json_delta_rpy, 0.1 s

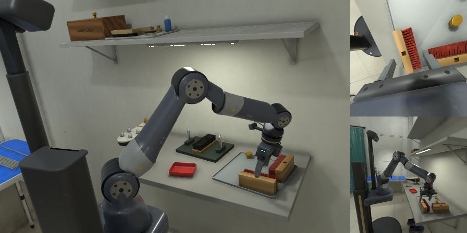R 400 -392 96, 7 25 -97, 97 -26 0, 75. Base. Camera -600 -501 697, 86 37 -35, 36 -93 -11

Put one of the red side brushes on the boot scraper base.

{"arm": {"position": {"x": 1.0, "y": 2.7, "z": -11.9}}}
